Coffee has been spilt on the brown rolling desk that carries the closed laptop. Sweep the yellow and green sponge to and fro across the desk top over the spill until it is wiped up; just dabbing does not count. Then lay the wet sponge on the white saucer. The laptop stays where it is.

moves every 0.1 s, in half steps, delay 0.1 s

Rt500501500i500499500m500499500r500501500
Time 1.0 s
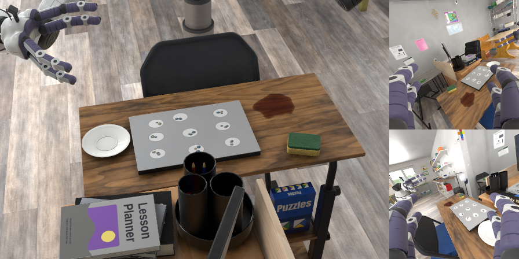C542 R410715586597507478477529407202t529383735i529616735m471616735r471384735e343773703 L581692646460507409416536540202t529617735i529383734m471383734r471617734e663781774

R508502498t500512500i500488500m500488500r500512500
R519504495
R539506489501500503500t500510499i500489499m500489499r500511499
R559508484500500504500t500506499i500490499m500490499r500510499
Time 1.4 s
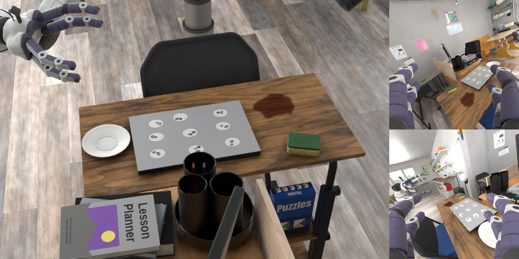C542 R413715585597507478477529407184t529395735i529605735m471605735r471395735e343773702 L581692646460507409416536540202t529617735i529383734m471383734r471617734e663781774

R581512479499502509500t500505500i500489500m500489500r500511500
R593514474499504509500t500506500i500488500m500488500r500512500
R600514474501504510500t500508500i500488500m500488500r500512500
R603516473500502512500t500508500i500488500m500488500r500512500e537500469
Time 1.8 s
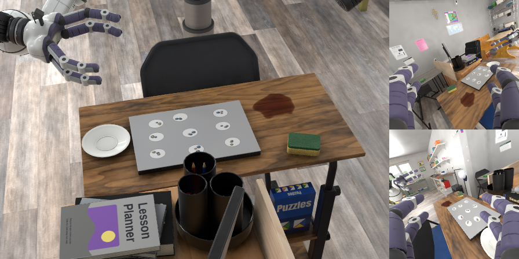C542 R430718580596513477474528407163t529403734i529591735m471591735r471409735e347773698 L581692646460507409416536540202t529617735i529383734m471383734r471617734e663781774

R601516472500502512500t500508500i500488500m500488500r500512500
R603514473500504512500t500508500i500488500m500488500r500512500
R601514472499504513500t500509500i500488500m500488500r500512500
R603514473499504513500t500510500i500488500m500488500r500512500
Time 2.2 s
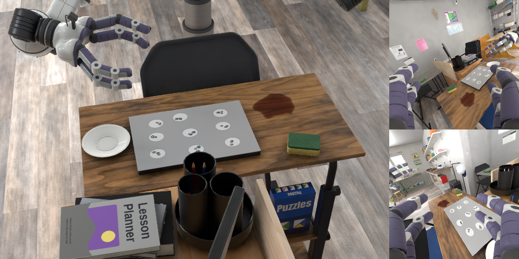C542 R453722574595523477471526408137t529413734i529576734m471576734r471424734e355771690 L581692646460507409416536540202t529617735i529383734m471383734r471617734e663781774

R603514473501504514500t500510500i500488500m500488500r500512500e544488461
R604516474500506516500t500510500i500488500m500488500r500512500e551486458
R603514473500506516500t500510500i500495500m500495500r500505500e551482458
R603514473498504515500t500510500i500495500m500495500r500505500
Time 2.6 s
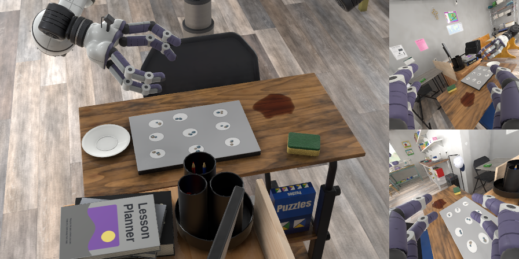C542 R475726568591533475467522408110t529426734i529562734m471562734r471438734e365767681 L581692646460507409416536540202t529617735i529383734m471383734r471617734e663781774

R601514472499504513500t500512500i500496500m500496500r500504500
R603516473500504512500t500512500
R604516471498504511500t500505500i500490499m500490499r500509499e568482464
R601516472498504511500t500504500i500499500m500499500r500501500e572484466
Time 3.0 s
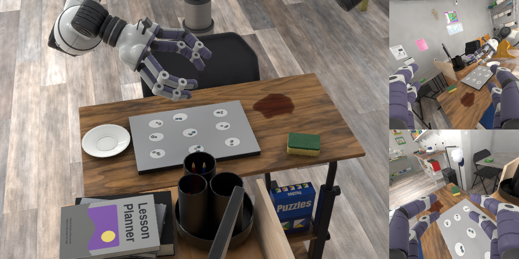C542 R497730562587542474464519409091t529441734i529558734m471558734r471442734e377762671 L581692646460507409416536540202t529617735i529383734m471383734r471617734e663781774

R603516473498504511500t500507499i500491499m500491499r500509499e573480467
R605518472500506512500t500502500i500503501m500503501r500497501e573476467
R604520471500506512500e574472470
R601522472497504512500e578470472
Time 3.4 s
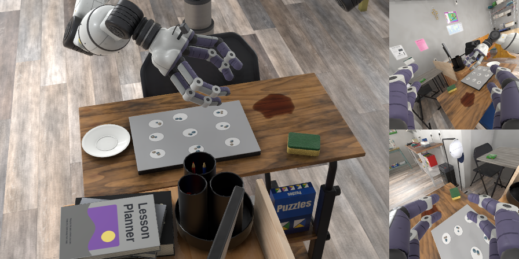C542 R522735555582551473461516410085t529444734i529554735m471554735r471445735e397755661 L581692646460507409416536540202t529617735i529383734m471383734r471617734e663781774

R601522472497504512500r500498500e579466473
R601522472498506515500i500501500m500501500e583462475
R604524471498506515500e588458478
R603526473498506515500e591454480
